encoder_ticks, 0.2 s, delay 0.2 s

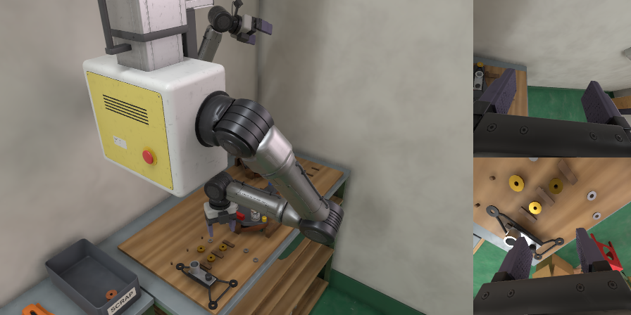R joints 30 26 -98 127 26 -96 44, 161 -45 162, 0 0 -100, 84 -54 0, 64. L joints 59 13 -17 109 34 -90 43, 624 128 691, 82 -42 -39, -20 -85 49, 94. Torso joints 634. Base. Camera -518 -653 972, 68 53 -51, 61 -79 -1
2387,2340,933,3490,2345,951,2551,64,2720,2192,1856,3285,2433,1021,2538,94,634,0,0,2048

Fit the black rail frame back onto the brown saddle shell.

2349,2328,794,3464,2240,992,2447,64,2719,2192,1856,3286,2432,1022,2538,94,635,0,0,2048
